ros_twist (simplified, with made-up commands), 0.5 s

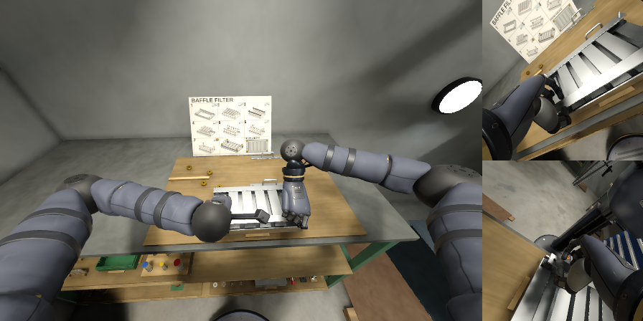R 404 -174 922, 0 0 -100, -100 -5 0, 9, tips 19 30 108, 19 61 109, 6 45 63, -10 43 56, -22 42 52. L 395 45 923, 0 0 -100, -100 -5 0, 9, tips 18 -30 108, 19 -61 108, 6 -45 62, -10 -43 55, -22 -42 51. Base. Camera 135 -1 1401, 76 0 -65, -1 -100 0

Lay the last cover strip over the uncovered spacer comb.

right_twist: {linear: {x: -0.001, y: 0.000, z: -0.012}, angular: {x: 0.02, y: 0.00, z: 0.00}}
right_gripper: {position: 0.000}
right_thumb: {thumb_x: 0.000, thumb_y: 0.000, thumb_z: 0.000}
right_index: {index_x: 0.000, index_y: 0.000, index_z: 0.000}
right_middle: {middle_x: 0.000, middle_y: 0.000, middle_z: 0.000}
right_ring: {ring_x: 0.000, ring_y: 0.000, ring_z: 0.000}
right_little: {little_x: 0.000, little_y: 0.000, little_z: 0.000}
left_twist: {linear: {x: -0.001, y: 0.002, z: -0.008}, angular: {x: 0.02, y: 0.00, z: 0.00}}
left_gripper: {position: 0.000}
left_thumb: {thumb_x: 0.000, thumb_y: 0.000, thumb_z: 0.000}
left_index: {index_x: 0.000, index_y: 0.000, index_z: 0.000}
left_middle: {middle_x: 0.000, middle_y: 0.000, middle_z: 0.000}
left_ring: {ring_x: 0.000, ring_y: 0.000, ring_z: 0.000}
left_little: {little_x: 0.000, little_y: 0.000, little_z: 0.000}
cmd_vel: {linear: {x: 0.000, y: 0.000}, angular: {z: 0.000}}
